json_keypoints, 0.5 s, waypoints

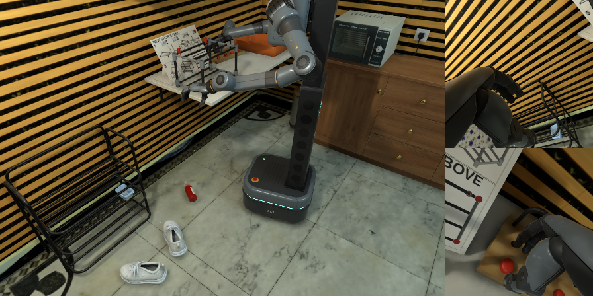R 628 -459 873, 0 1 -100, 88 -47 -1, 46, tips 17 16 123, 26 77 124, 6 78 125, -15 78 121. L 398 418 955, 40 -1 -92, -92 1 -40, 60, tips 17 -9 124, 27 -85 125, 6 -85 125, -16 -85 121. Base. Camera -220 1557 1642, 31 -74 -60, -93 -37 -2
{"right": {"points": [628.5, -460.0, 993.2, 598.8, -443.8, 873.5, 657.1, -474.4, 873.0], "thumb": [16.8, 15.5, 123.2], "index": [26.3, 77.3, 124.3], "middle": [5.6, 78.4, 124.6], "ring": [-15.4, 78.2, 121.2]}, "left": {"points": [349.8, 419.1, 1064.8, 361.5, 417.7, 938.9, 434.4, 417.3, 970.9], "thumb": [17.0, -8.6, 123.9], "index": [27.0, -84.7, 125.1], "middle": [5.6, -84.8, 124.9], "ring": [-16.0, -85.4, 121.2]}, "base": [0.0, 0.0, 0.000]}

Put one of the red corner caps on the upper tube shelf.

{"right": {"points": [627.3, -459.8, 963.0, 598.0, -444.6, 843.0, 656.2, -475.3, 842.9], "thumb": [16.9, 15.2, 123.2], "index": [26.3, 77.0, 124.4], "middle": [5.6, 78.4, 124.7], "ring": [-15.6, 78.0, 121.2]}, "left": {"points": [350.1, 419.0, 1064.8, 361.5, 417.6, 938.9, 434.8, 417.2, 970.9], "thumb": [17.1, -8.4, 123.9], "index": [27.1, -84.9, 125.1], "middle": [5.6, -84.9, 125.0], "ring": [-16.1, -85.5, 121.2]}}
